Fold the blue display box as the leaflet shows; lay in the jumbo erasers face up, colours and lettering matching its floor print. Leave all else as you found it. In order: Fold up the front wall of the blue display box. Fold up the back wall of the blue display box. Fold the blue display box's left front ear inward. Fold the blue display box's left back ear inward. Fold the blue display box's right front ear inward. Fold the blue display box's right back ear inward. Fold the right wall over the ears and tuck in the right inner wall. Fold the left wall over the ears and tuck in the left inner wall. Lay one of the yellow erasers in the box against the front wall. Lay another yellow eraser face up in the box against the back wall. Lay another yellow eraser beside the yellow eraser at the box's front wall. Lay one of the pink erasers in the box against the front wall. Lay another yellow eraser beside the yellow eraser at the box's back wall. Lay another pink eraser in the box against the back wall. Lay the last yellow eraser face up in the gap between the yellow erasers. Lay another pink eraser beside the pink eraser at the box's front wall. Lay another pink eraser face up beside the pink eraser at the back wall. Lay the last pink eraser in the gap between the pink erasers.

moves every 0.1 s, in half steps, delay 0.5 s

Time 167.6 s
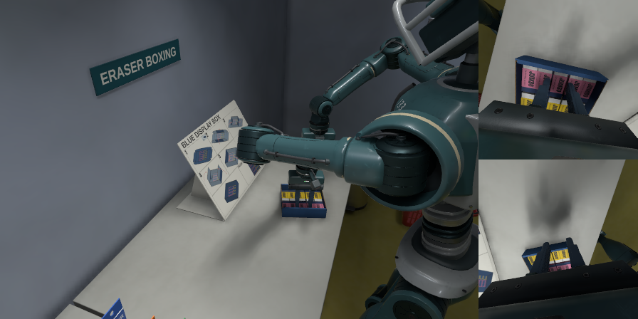C530 R563657513500600500600500492032e625563532 L547676476500600500400500508032e503589423

R550430548e581480507 L464422452e462440446
R542438542 L448422431
R530458528 L439426418
R515478516 L435428414
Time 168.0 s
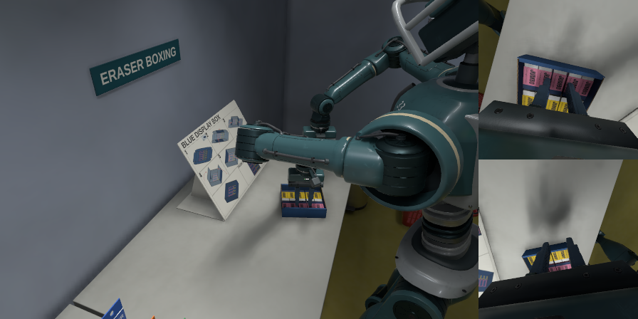C530 R566653516500600500600500492041e629562533 L546669475500600500400500508034e502585422

L437432417
L448444431e485466403
L463460450
L479480475
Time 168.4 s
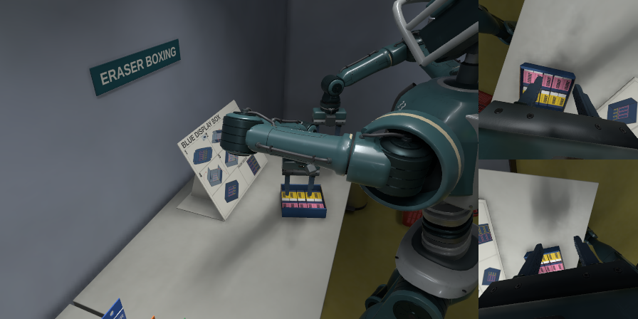C530 R574641524500600500600500492060e642559534 L538654464500600500400500508060e495576411

L493494493
hold
hold
hold
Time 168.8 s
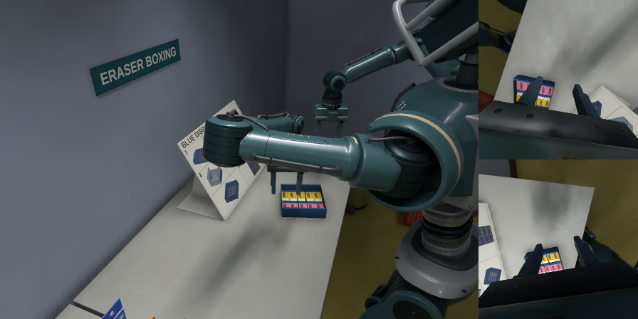C530 R575639525500600500600500492060e645558534 L525640447500600501400500508060e489566383

hold
hold
hold
hold
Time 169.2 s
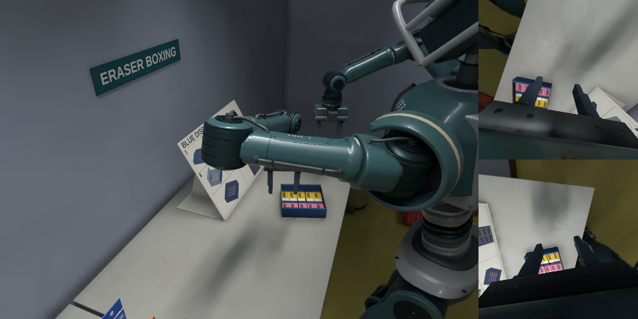C530 R575639526500600500600500492060e645558534 L524639446500600500400500508060e489566382

hold
hold
hold
hold
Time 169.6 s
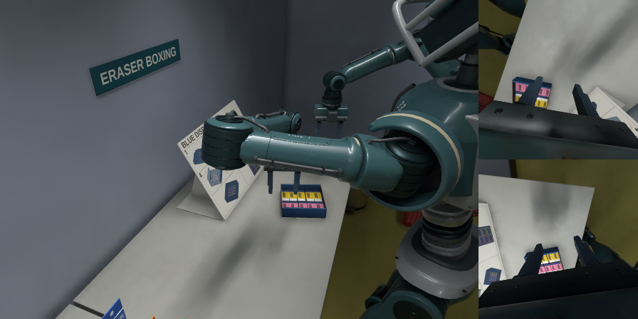C530 R575639526500600500600500492060e645558534 L524639446500600500400500508060e489566382

hold
hold
hold
hold
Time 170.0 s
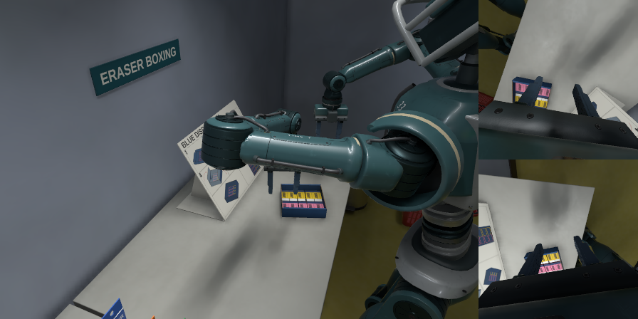C530 R575639526500600500600500492060e645558534 L524639446500600500400500508060e489566382

done
